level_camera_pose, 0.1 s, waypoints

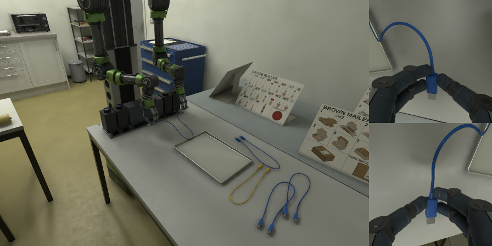R -172 649 1084, 27 89 -37, 81 -42 -41, 7, tips 0 -12 145, 12 11 146, -12 13 147. L 12 648 1286, 25 91 -34, -25 40 88, 7, tips 0 16 144, 12 -7 146, -12 -10 146. Base. Camera 1479, 1 51 86, 100 -3 0
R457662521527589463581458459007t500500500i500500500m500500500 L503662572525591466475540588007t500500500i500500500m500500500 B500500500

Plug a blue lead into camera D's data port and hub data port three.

R459641520538582457592471525000t500516492i500488495m500486495 L514643580523591466532525591000t500485494i500512495m500513495
